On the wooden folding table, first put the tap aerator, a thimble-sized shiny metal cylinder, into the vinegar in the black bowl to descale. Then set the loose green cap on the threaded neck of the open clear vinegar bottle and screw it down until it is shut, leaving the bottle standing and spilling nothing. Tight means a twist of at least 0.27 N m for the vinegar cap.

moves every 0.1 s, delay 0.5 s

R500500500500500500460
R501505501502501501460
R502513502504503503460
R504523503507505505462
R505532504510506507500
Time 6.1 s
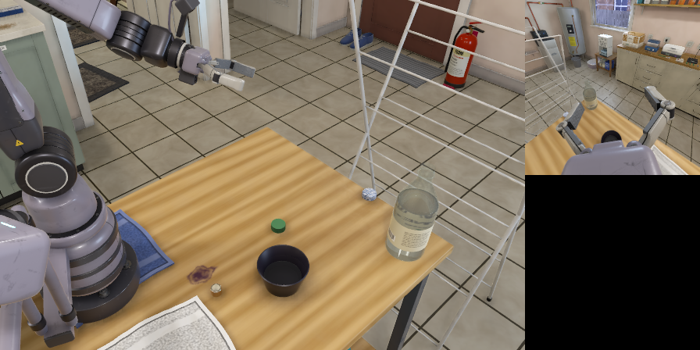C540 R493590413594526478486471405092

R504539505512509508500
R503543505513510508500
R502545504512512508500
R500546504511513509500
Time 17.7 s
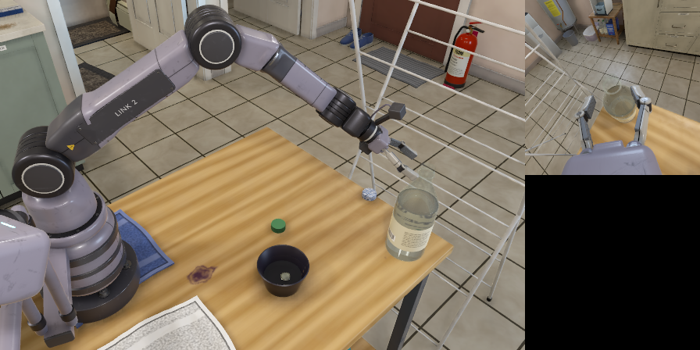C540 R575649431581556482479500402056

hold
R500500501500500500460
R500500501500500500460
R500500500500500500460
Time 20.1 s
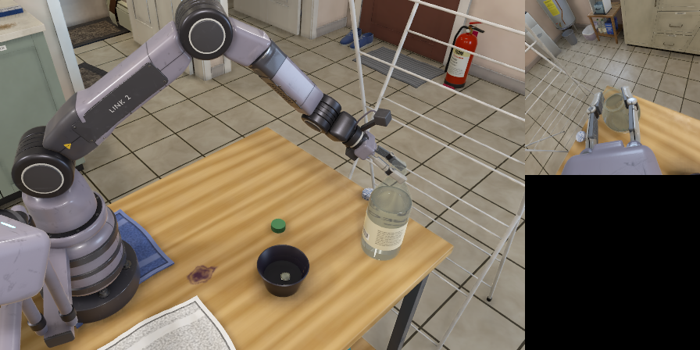C540 R565650427581556483479500402030

R498506500
R499503500
R500500500
hold
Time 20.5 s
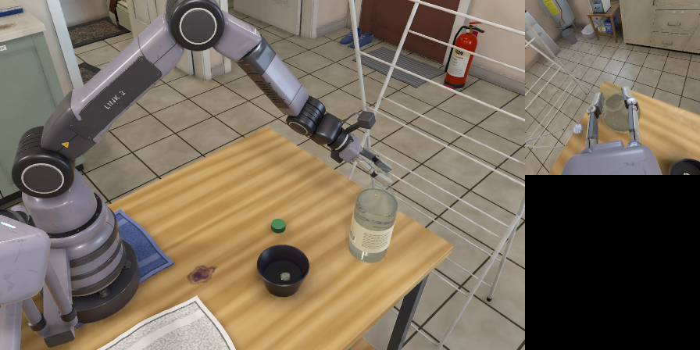C540 R558651427581556483479500402030

hold
hold
R499500500
R499501500
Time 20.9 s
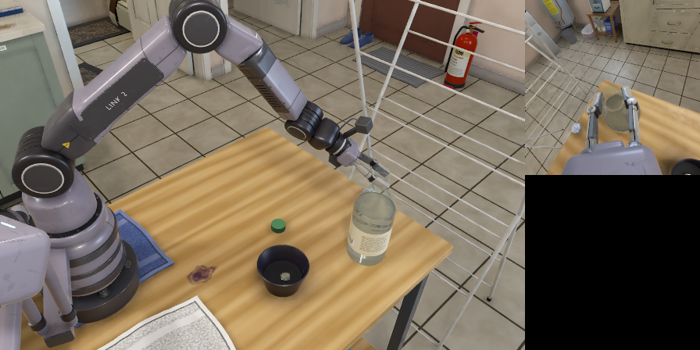C540 R558653427581556483479500402030

hold
hold
R500502500500500500527
hold
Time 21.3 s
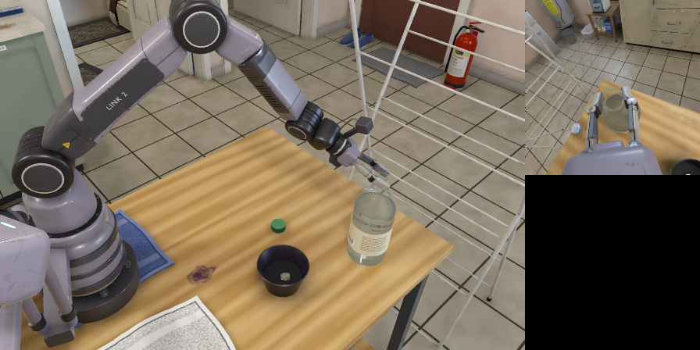C540 R558653427581556483479500402030

hold
hold
hold
hold
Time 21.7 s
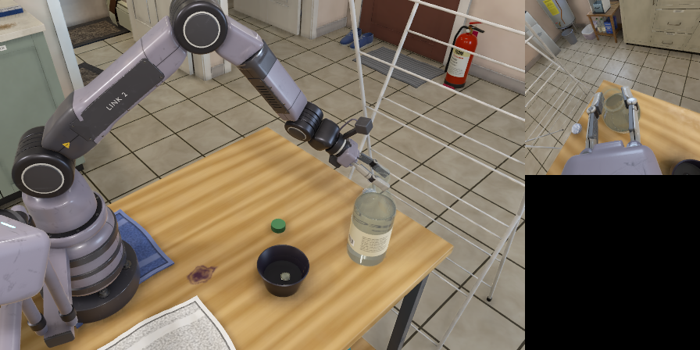C540 R558654427581556483479500402030

hold
hold
hold
hold
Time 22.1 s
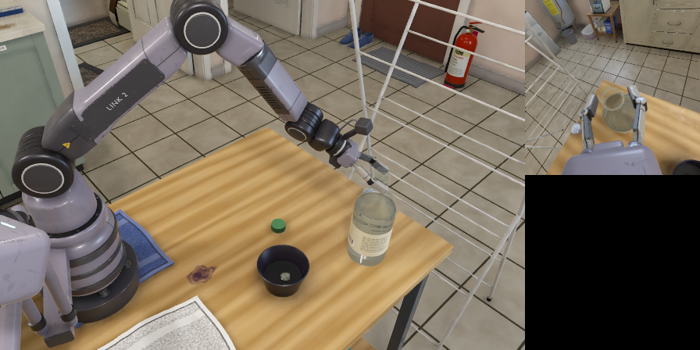C540 R558654427581556483479500402054

R490497502
R480494504
R470493505499501502500
R463497505497503506500
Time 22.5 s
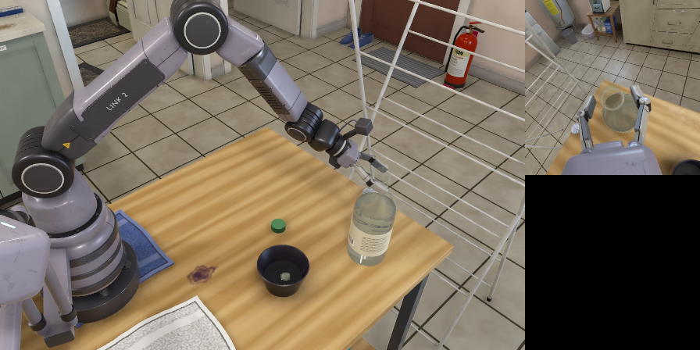C540 R558654427581556483479500402057

R466507503495505510500
R474518501495506513500
R478525500495507516500
R480525501496506517500
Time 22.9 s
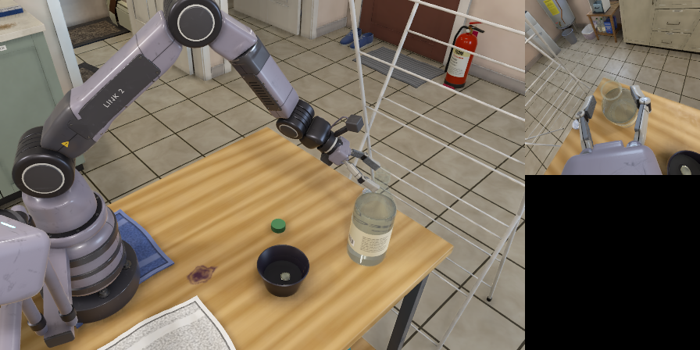C540 R553652428581556482479500402057

R479526503498505518500
R479525504499504518500
R478525506501503518500
R478525508502502517500
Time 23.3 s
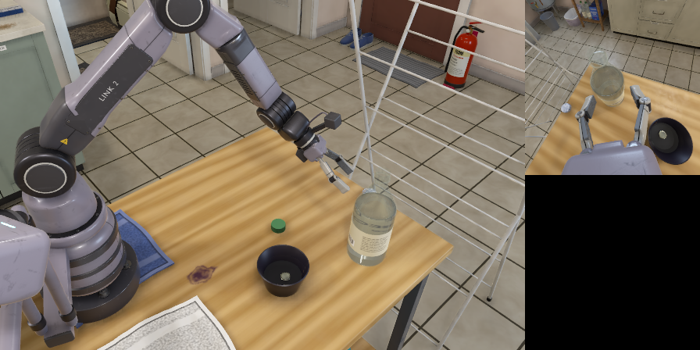C540 R539657429570566473472490404057

R477526510504502517500
R477525511506501517500
R477525513508500517500
R477524515509500516500
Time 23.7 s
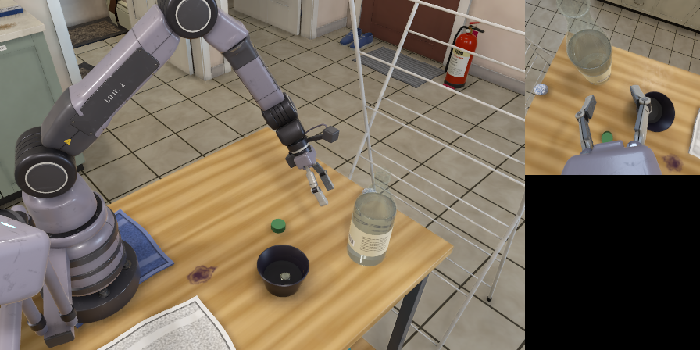C540 R530668430548581466470480407057

R477524517511499514500
R478524519513499512500
R480523519513499510500
R484521518512499508500
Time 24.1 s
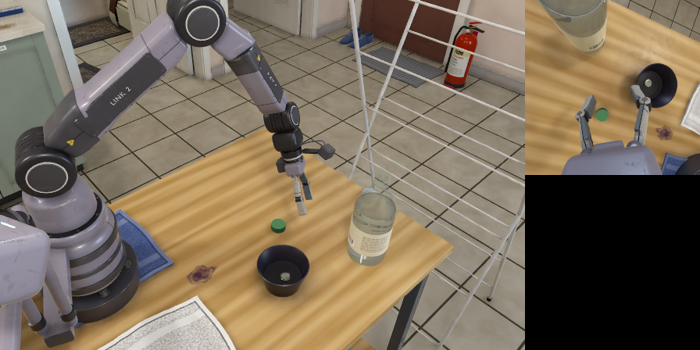C540 R521679435525593472473479406057

R489520513509500505500
R494517507506500503500
R497511503
hold
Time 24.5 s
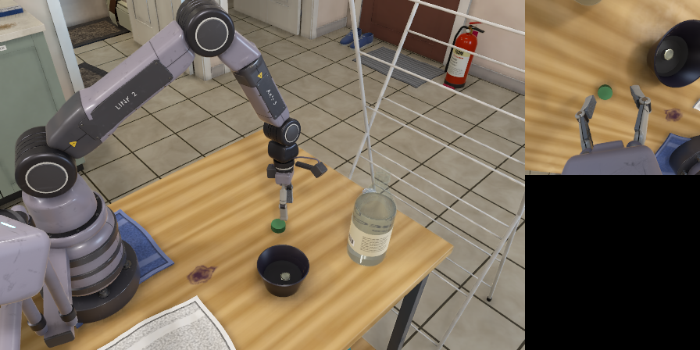C540 R511689442507599488477490403057

R500500500
hold
R501501499500500500495
R502508499
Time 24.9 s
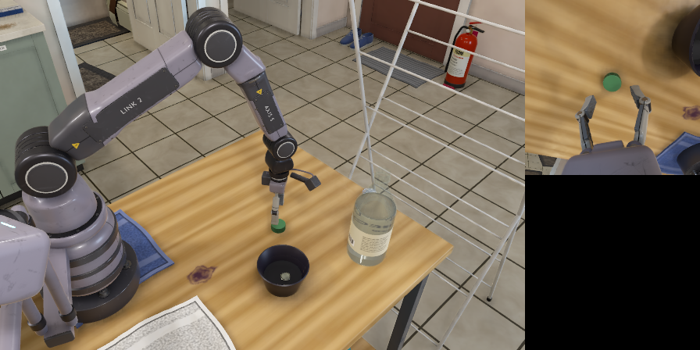C540 R507697447500600500479500402057

R502515499500500500492
R502516499
R502515499
R501514500
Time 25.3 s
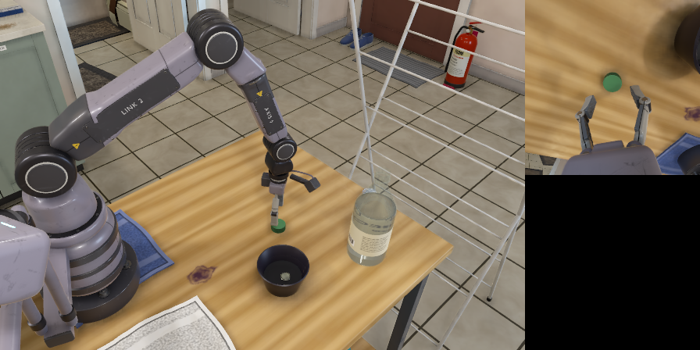C540 R507698447500600500479500402057

R500512500
R500507500
hold
hold
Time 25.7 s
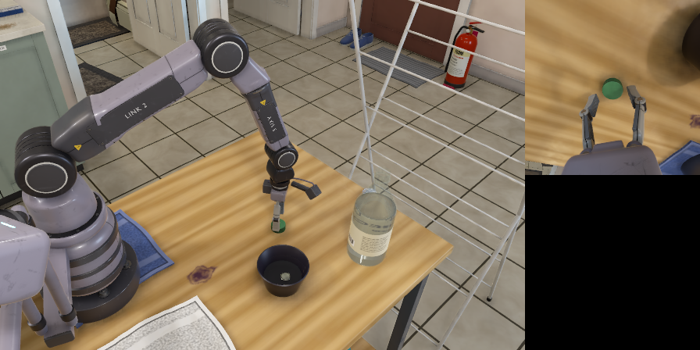C540 R508704447500600500479500402048

R500500500500500500460
R500500500500500500460
R500500500500500500460
R500500500500500500460
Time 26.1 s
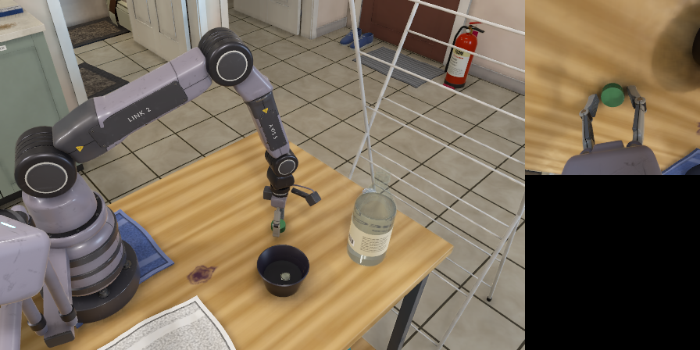C540 R508708447500600500479500402048

R500500500500500500463
hold
hold
hold
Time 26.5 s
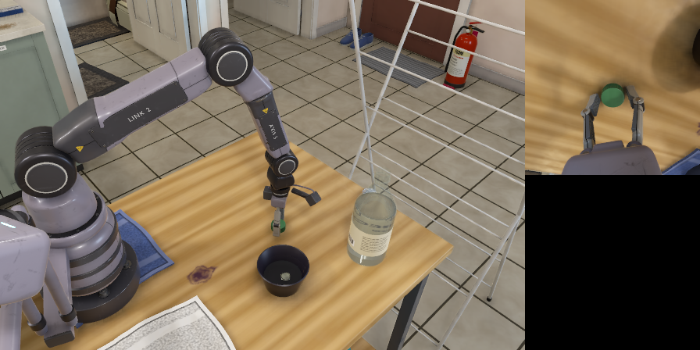C540 R508708447500600500479500402041

R500490500
R501479499
R503468498500499500500
R504460498500498500500
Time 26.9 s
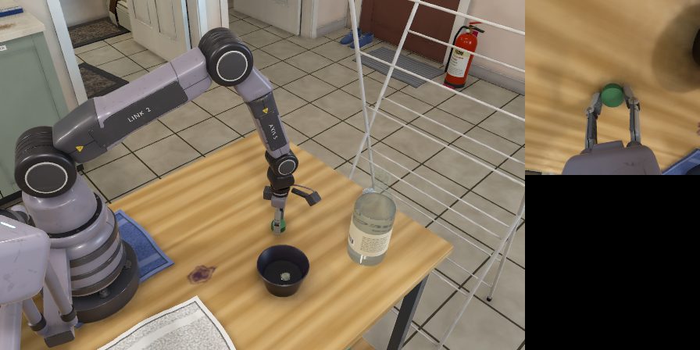C540 R508708447500600500479500402034

R505452498500497500500
R507448497500497500500
R511448495
R515450493500499500500
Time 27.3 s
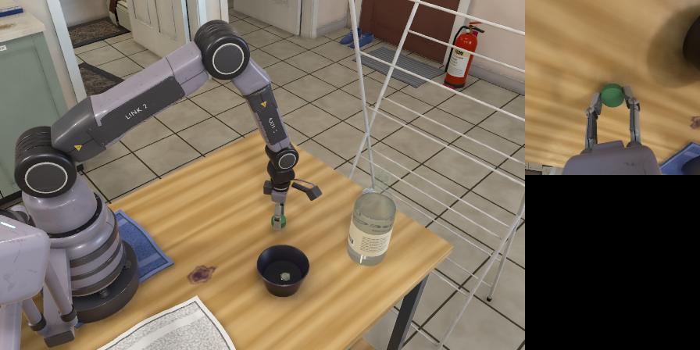C540 R508702446500600500479500402034

R520452490
R525455488
R530459486500502500500
R533463484500503500500
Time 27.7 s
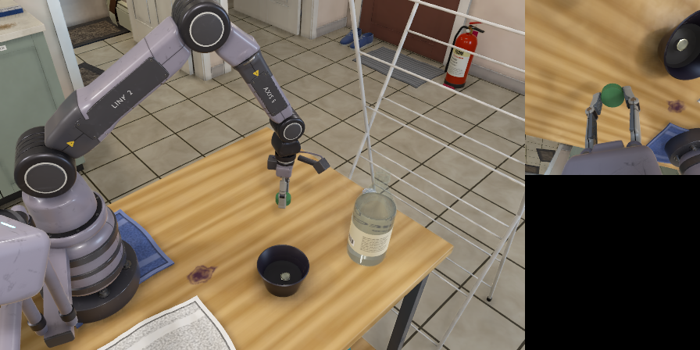C540 R511681445500600500483500402034

R535464482500503500500
R537466482500503500500
R540470483500503500500
R543476484500503500500
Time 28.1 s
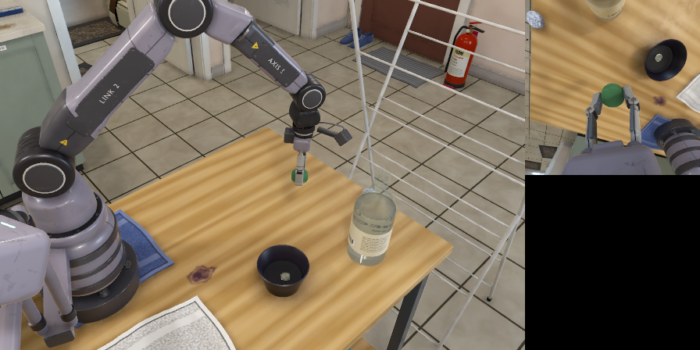C540 R520660440500600500483500402034

R543485488500502499500
R541494491
R535500494
R526502496501500498500
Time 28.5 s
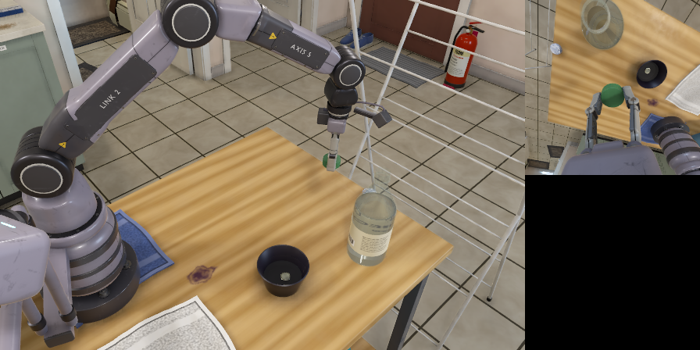C540 R536645432500600500478500403034

R515502499
hold
hold
hold
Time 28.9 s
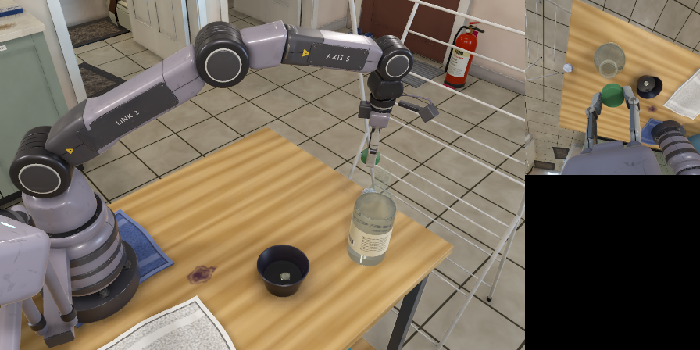C540 R553640427500600500475500403034

R501504499500500501500
R501508498
R500510498500501501500
R500508499
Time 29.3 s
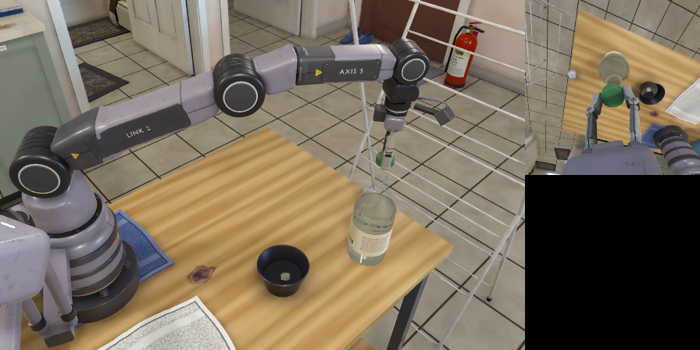C540 R558640426502600501475501403034

R500506499
hold
hold
hold
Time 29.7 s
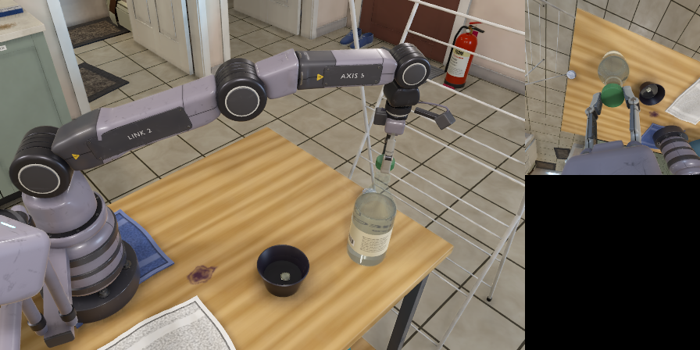C540 R559643426501600501475501403034

R500501500
R500502500
R500503500
R500505500
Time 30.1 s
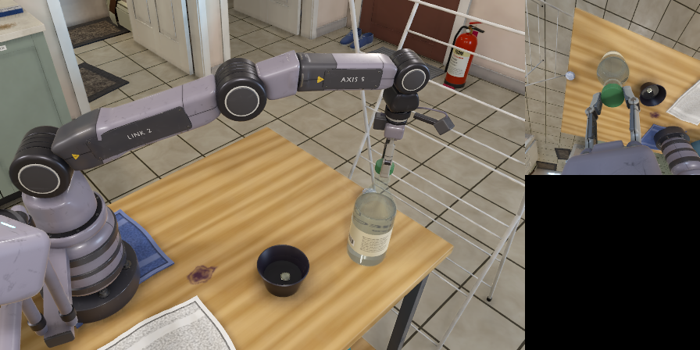C540 R559645426501600501474501403034

R500507500
R500508500
R499506500
hold
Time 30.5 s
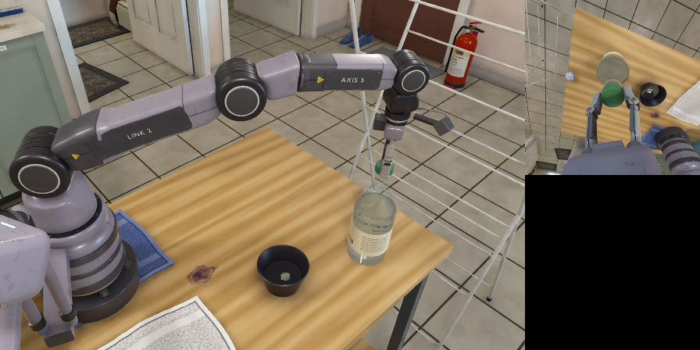C540 R559645426501600501474501403034

hold
R501503501500508501500
R501505501500517501500
R500505500500528500500
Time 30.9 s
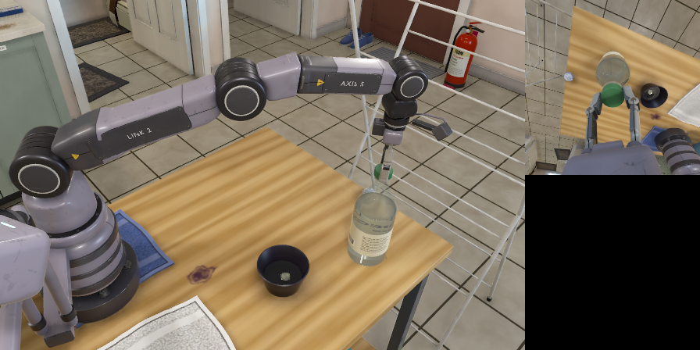C540 R558648425500600500474500403034

R500506500500538500500
R500506500500547501500
R500507500500553501500
R499507500500555500500
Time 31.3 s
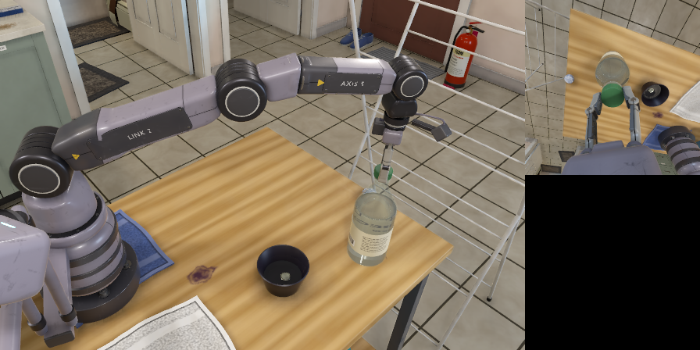C540 R559648426500600499467499406034

R499508500500557501500
R500508500500556501500
R500508500499556501500
R500509500499556501500
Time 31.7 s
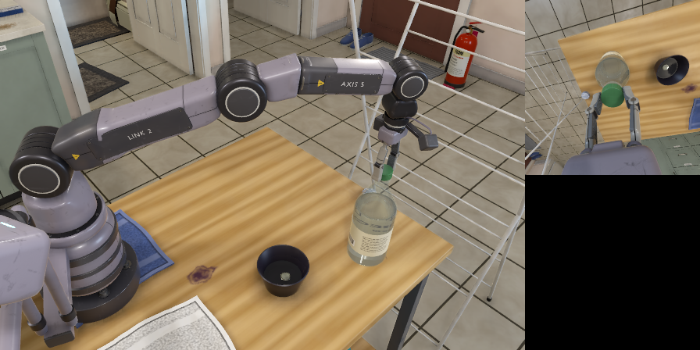C540 R559648426500600500420500440034

R500509500500556501500
R499510500500556501500
R499510500499556501500
R500511500499556502500
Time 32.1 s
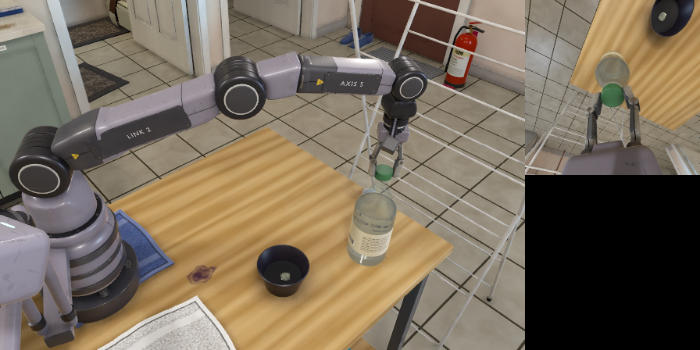C540 R558648425501600500402501518034

R500511500500556502500
R499512500500557502500
R499512500500556502500
R499513500500557502500
